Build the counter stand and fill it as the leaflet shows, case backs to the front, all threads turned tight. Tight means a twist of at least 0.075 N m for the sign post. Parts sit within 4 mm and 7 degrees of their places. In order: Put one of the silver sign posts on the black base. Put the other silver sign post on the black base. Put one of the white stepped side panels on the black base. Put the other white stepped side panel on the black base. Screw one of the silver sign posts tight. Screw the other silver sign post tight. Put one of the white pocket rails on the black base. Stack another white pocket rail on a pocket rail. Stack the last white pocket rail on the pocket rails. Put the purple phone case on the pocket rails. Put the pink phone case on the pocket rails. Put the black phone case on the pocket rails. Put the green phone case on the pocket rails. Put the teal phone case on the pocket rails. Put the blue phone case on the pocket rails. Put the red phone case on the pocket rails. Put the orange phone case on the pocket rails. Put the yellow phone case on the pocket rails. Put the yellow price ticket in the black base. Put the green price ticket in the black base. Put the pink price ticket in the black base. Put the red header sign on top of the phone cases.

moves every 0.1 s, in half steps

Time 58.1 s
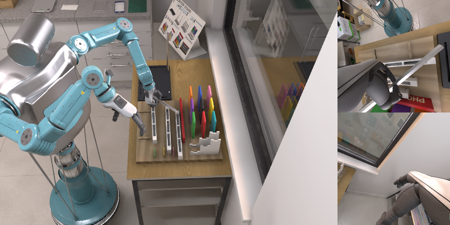C549 R458721429500600500588500453096t515488623i521606624m504606625e386713407 L482828562567567531540432562002t518467607i519444608m506456564e432746615

L530492541501472472500
L530494541501472472500
L529494539502472471500
L529494539502472471500
L530494541502472471500
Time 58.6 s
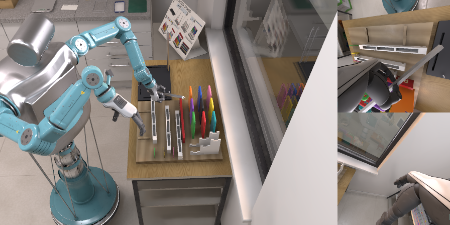C549 R458721429500600500588500453096t515488623i521606624m504606625e386713407 L490826574572549550505425566002t518467607i519444608m506456564e430745617

L532492542502472471500
L531494540502472471500
L531494540502472471500
L530494538502474471500
L533492539502474471500
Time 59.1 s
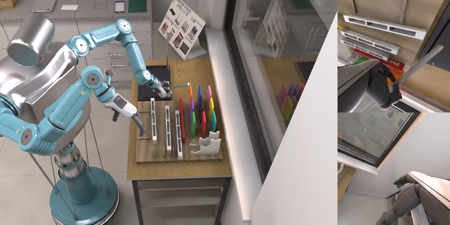C549 R458721429500600500588500453096t515488623i521606624m504606625e386713407 L498824585567529568470427561002t518467607i519444608m506456564e430748616

L533494539502472471500
L533494539502472471500
L531494540502472471500e510518485
L532494542502472471500e513520482
L534492541502472471500
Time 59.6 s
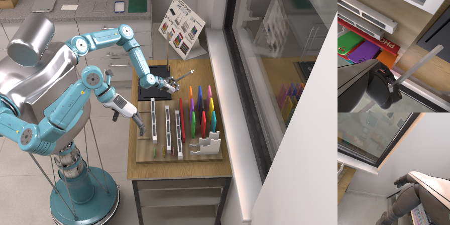C549 R458721429500600500588500453096t515488623i521606624m504606625e386713407 L506821597553512584438438548002t518467607i519444608m506456564e432753612

L534492541502472471500
L534492541502474471500
L533494539501474472500
L529500536500476475500
L520516523500484484500
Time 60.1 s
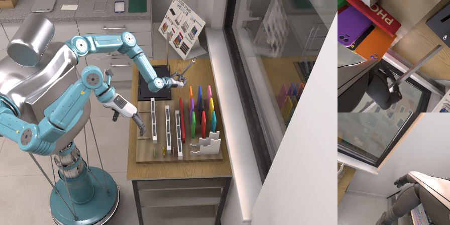C549 R458721429500600500588500453096t515488623i521606624m504606625e386713407 L513820606535501594417454531002t518467607i519444608m506456564e435761606

L509530511502492492500
L501524502
hold
hold
hold
Lm499502501
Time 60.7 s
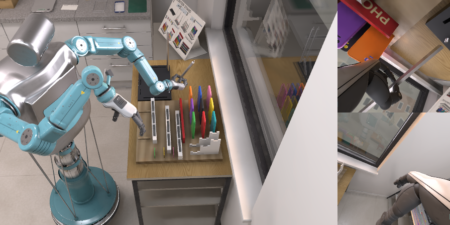C549 R458721429500600500588500453096t515488623i521606624m504606625e386713407 L514824608531499595414457528002t518467607i519444608m506456564e436765602

hold
hold
Lm500502501
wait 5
L501500497495498498500
L498502497492496498500
L492502498493498499500
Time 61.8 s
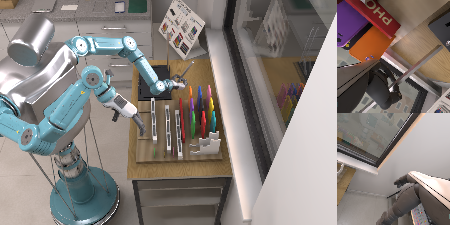C549 R458721429500600500588500453096t515488623i521606624m504606625e386713407 L514824607530502595413459528001t518467607i519444608m506459565e436765602

L488502502
L487500505
L489500504
L489502504
L487502505501500497500
